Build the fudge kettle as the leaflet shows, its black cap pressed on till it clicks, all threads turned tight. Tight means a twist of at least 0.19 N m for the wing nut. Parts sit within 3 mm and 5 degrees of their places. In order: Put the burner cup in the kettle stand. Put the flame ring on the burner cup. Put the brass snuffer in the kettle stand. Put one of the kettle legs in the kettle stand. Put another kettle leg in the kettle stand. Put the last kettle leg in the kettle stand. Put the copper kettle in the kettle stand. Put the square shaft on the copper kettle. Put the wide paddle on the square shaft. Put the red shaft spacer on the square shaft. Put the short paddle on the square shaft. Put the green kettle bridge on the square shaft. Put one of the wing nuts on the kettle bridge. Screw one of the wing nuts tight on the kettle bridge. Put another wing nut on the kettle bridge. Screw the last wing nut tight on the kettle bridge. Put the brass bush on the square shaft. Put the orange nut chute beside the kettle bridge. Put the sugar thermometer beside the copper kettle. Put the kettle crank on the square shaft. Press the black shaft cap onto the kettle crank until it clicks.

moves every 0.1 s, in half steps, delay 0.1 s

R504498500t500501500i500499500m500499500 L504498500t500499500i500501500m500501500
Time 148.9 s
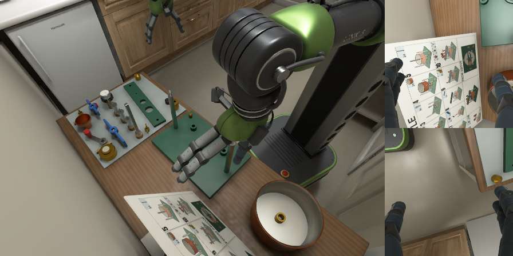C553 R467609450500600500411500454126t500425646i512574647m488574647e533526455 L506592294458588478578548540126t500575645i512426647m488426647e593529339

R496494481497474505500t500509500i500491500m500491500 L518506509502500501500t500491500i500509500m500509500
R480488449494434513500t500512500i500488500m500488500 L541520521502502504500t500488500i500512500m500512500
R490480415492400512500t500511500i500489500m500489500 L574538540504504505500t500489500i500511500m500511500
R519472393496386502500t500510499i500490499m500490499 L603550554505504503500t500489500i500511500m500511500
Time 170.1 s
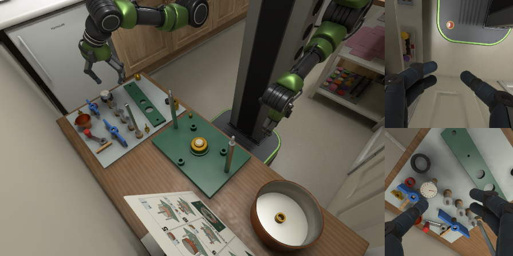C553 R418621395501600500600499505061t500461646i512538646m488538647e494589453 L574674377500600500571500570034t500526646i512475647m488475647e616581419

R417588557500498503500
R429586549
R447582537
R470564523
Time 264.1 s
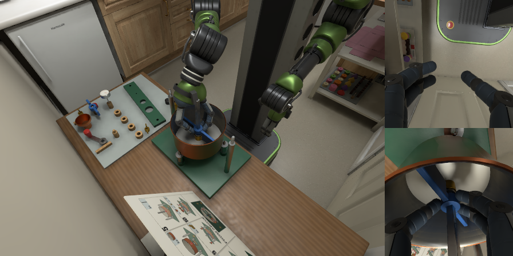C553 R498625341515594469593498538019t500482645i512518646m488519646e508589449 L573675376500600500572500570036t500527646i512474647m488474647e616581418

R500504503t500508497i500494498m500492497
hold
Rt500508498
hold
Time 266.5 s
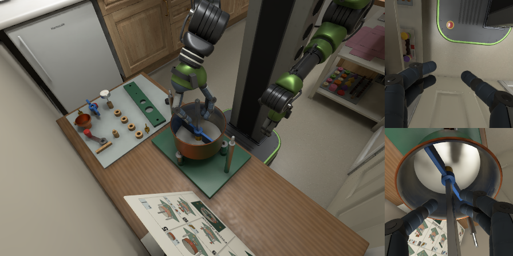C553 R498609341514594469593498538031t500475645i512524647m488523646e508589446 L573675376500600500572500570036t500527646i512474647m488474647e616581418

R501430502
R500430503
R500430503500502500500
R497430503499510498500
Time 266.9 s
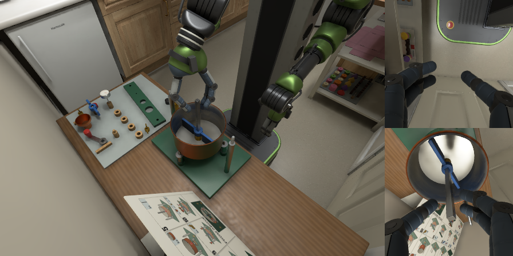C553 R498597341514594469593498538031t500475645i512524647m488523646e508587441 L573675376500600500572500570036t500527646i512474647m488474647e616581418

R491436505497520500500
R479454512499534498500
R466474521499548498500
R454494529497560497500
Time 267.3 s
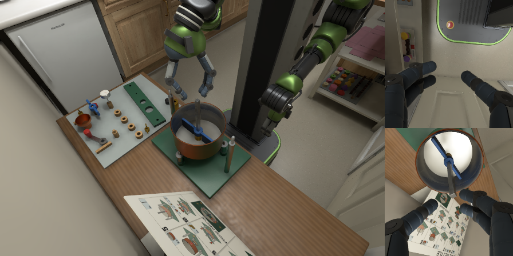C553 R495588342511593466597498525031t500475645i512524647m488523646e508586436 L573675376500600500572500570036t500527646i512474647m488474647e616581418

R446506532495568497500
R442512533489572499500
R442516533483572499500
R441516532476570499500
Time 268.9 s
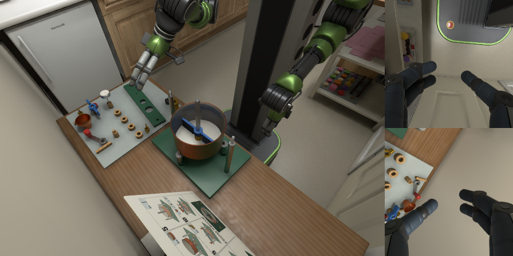C553 R456597362447556437510430429031t500475645i512524647m488523646e507591459 L573675376500600500572500570036t500527646i512474647m488474647e616581418

R445520525444602437500
R444520524448606432500
R444520524455608428500
R441522523462608424500
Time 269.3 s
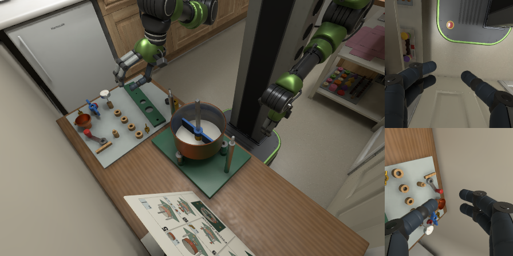C553 R446601366434560455448420469031t500475645i512524647m488523646e505590458 L573675376500600500572500570036t500527646i512474647m488474647e616581418

R441522523469606424500
R438524523479604423500
R437524522488598424500
R436524523498592426500
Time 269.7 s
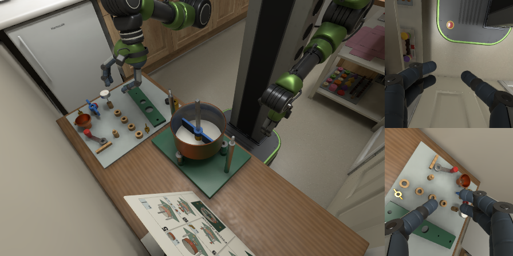C553 R436605371447582481416452526031t500475645i512524647m488523646e497589450 L573675376500600500572500570036t500527646i512474647m488474647e616581418

R437526525503584429500
R439528530510578431500
R440528535515572435500
R442530536516568442500
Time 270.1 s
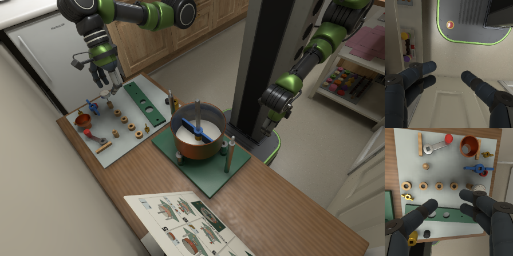C553 R425611375482598502426485566031t500475645i512524647m488523646e483584442 L573675376500600500572500570036t500527646i512474647m488474647e616581418

R442530536517566449500
R440530535514568457500
R439530533513572466500
R438532532509576474500
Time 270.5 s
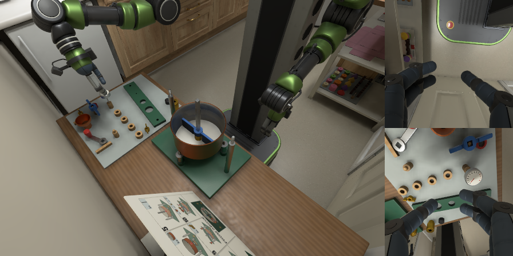C553 R416616381516598512455496589031t500475645i512524647m488523646e470578439 L573675376500600500572500570036t500527646i512474647m488474647e616581418

R439534530507580481500
R439534530504582486500
R439534530502582490500
R438534529500582494500
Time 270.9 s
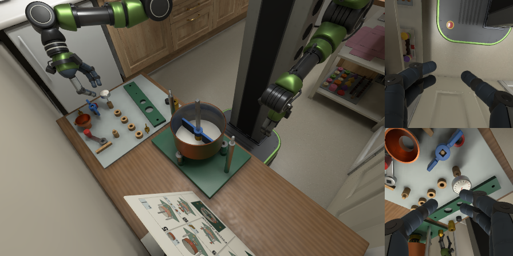C553 R405622386533594504501495600031t500475645i512524647m488523646e463575442 L573675376500600500572500570036t500527646i512474647m488474647e616581418

R439538530499578498500
R442542528498574501500
R451550529497566503500
R464556523497554503500
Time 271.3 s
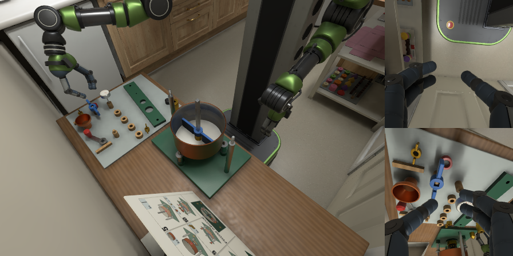C553 R395629391533594488545495589031t500475645i512524647m488523646e463577447 L573675376500600500572500570036t500527646i512474647m488474647e616581418

R477560519500542503500
R491544511500526503500
hold
hold
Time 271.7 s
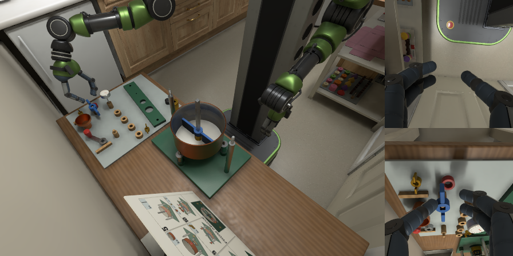C553 R391638394529594480565496576031t500475645i512524647m488523646e466579450 L573675376500600500572500570036t500527646i512474647m488474647e616581418

hold
hold
hold
hold
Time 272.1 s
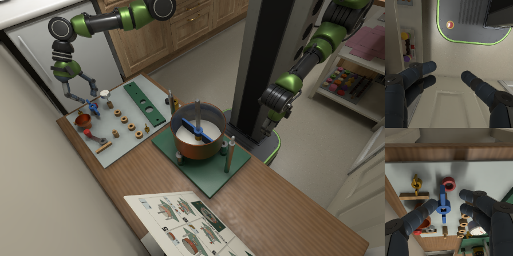C553 R390639394528594480565497576031t500475645i512524647m488523646e466579451 L573675376500600500572500570036t500527646i512474647m488474647e616581418

R503498500
hold
hold
R503512500
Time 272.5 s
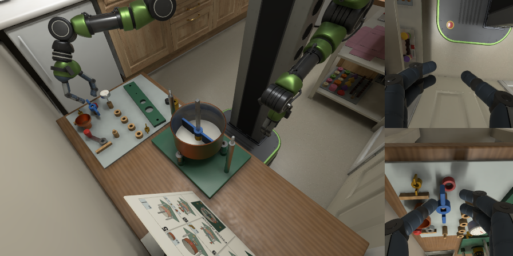C553 R390639394528594480565497576031t500475645i512524647m488523646e466579451 L573675376500600500572500570036t500527646i512474647m488474647e616581418

R503524500
R503524500
hold
hold
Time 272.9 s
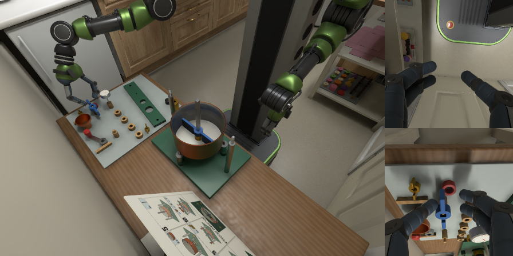C553 R391642393528594480565496576031t500475645i512524647m488523646e466579450 L573675376500600500572500570036t500527646i512474647m488474647e616581418

hold
hold
R504516502
R506532500
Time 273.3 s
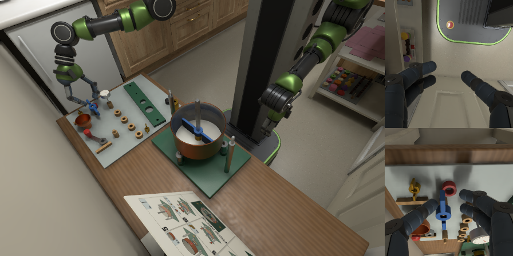C553 R391642393528594480565497576031t500475645i512524647m488523646e466579450 L573675376500600500572500570036t500527646i512474647m488474647e616581418

R506540500
R503534500
R503522500
hold
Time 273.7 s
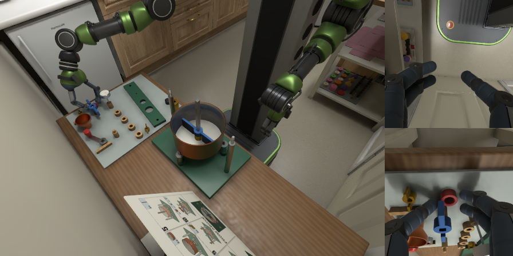C553 R391649394528594480565496576031t500475645i512524647m488523646e466579450 L573675376500600500572500570036t500527646i512474647m488474647e616581418

hold
hold
Rt500504500i500495500m500496500
hold
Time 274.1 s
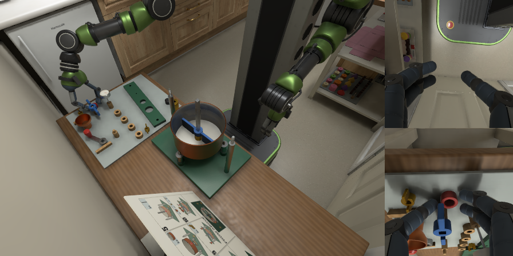C553 R391649394528594480565496576031t500475645i512523647m488523646e465578450 L573675376500600500572500570036t500527646i512474647m488474647e616581418

Rt500504500
Rt500504500i500495500m500496500
Rt500502499i500498499m500499500
Rt500505498i500495498m500496499
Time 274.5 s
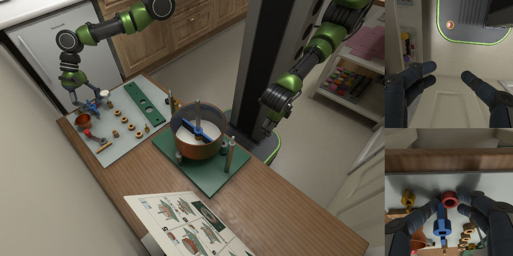C553 R391649394528594481565496576022t500480645i512520647m488519646e465578450 L573675376500600500572500570036t500527646i512474647m488474647e616581418

Rt500508497i500493498m500494498
R500500500t500507498
R493498511
R478496529i500494499m500496499
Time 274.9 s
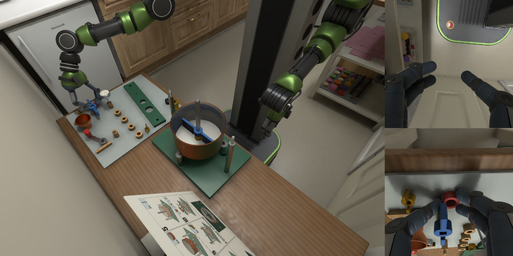C553 R391649393528594480565496576017t500483644i512518646m488517645e465578450 L573675376500600500572500570036t500527646i512474647m488474647e616581418

R473480536
R481458527t500502500i500496499m500499500
R499428511500498500500t500502500i500494499
R514400498500496500500t500503500i500494498
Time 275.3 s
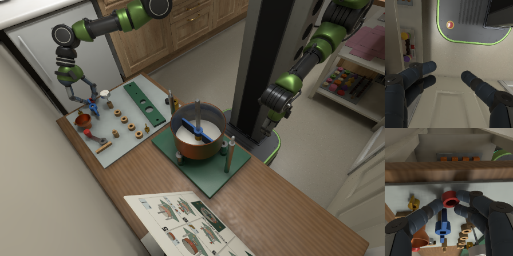C553 R387645398528594480565497576016t500483644i512519646m488515645e463578451 L573675376500600500572500570036t500527646i512474647m488474647e616581418

R532384486500490500500t500502500i500495499
R547382476500484500500t500503499m500499500
R567392467500478500500t500504498i500494498
R583404459502472499500t500505498m500498500
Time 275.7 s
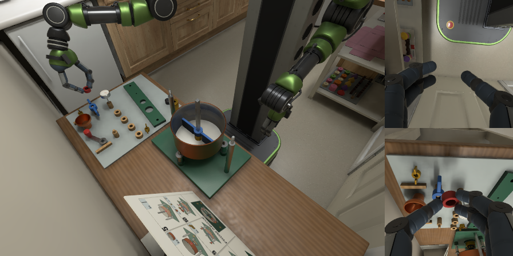C553 R393627396529594482560497580017t500483645i512518647m488515645e467580452 L573675376500600500572500570036t500527646i512474647m488474647e616581418

R593416452500468497500t500506498i500493497m500498499
R604430446500464497500i500492497m500497499
R608438445499460498500
R611444443500460500500i500492498
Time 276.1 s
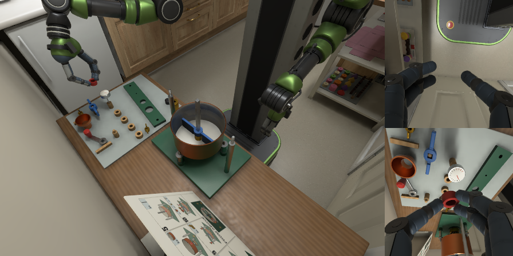C553 R408613387532594488544497590015t500483644i512518646m488514645e472581449 L573675376500600500572500570036t500527646i512474647m488474647e616581418

R613448444500458500500
R614450443500458497500
R614452443500456497500
R614454443500456497500
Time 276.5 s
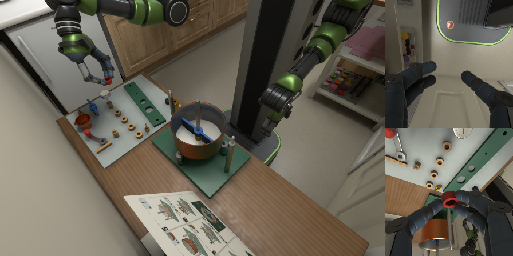C553 R427604378533594496521496598015t500483644i512518647m488514645e477582445 L573675376500600500572500570036t500527646i512474647m488474647e616581418

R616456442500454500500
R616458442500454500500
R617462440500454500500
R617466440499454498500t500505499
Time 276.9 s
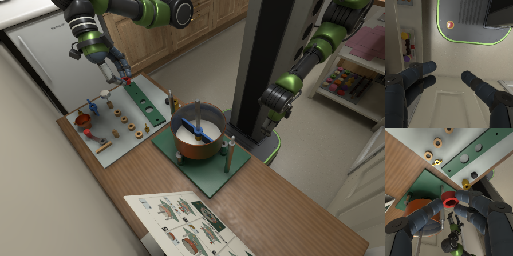C553 R447597367533594506494496600015t500483644i512518647m488514645e480582439 L573675376500600500572500570036t500527646i512474647m488474647e616581418

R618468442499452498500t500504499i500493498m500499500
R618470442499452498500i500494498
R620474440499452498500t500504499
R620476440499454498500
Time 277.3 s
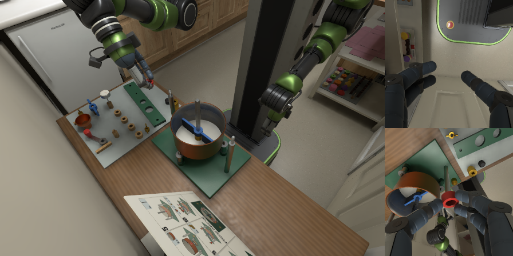C553 R467592357530594515466496594016t500483645i512517646m488514646e484580431 L573675376500600500572500570036t500527646i512474647m488474647e616581418

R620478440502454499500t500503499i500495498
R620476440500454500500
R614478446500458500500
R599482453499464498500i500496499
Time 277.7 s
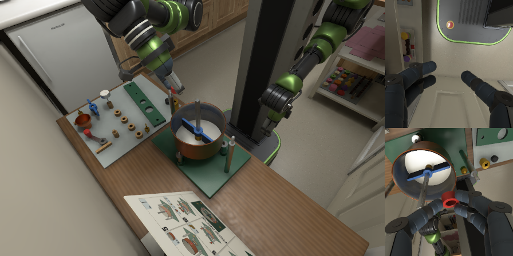C553 R487588346525594523442496581016t500483645i512517646m488514646e489576420 L573675376500600500572500570036t500527646i512474647m488474647e616581418

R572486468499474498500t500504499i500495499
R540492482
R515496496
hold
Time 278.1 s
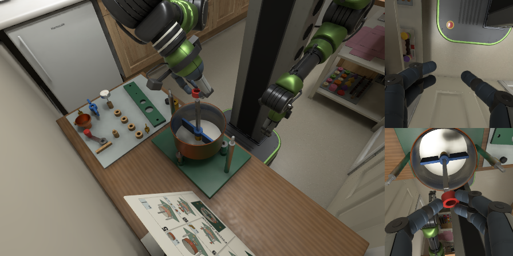C553 R499586341521594526431496572016t500483645i512517647m488515646e494572413 L573675376500600500572500570036t500527646i512474647m488474647e616581418

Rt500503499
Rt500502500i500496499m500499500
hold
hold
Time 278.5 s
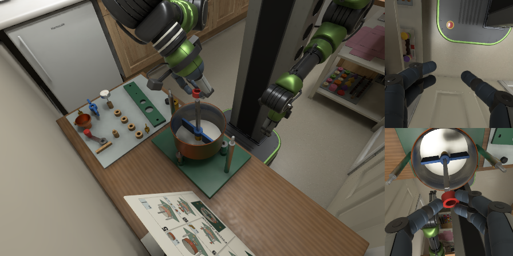C553 R499586341522594526431496572016t500483645i512517647m488515646e494572413 L573675376500600500572500570036t500527646i512474647m488474647e616581418

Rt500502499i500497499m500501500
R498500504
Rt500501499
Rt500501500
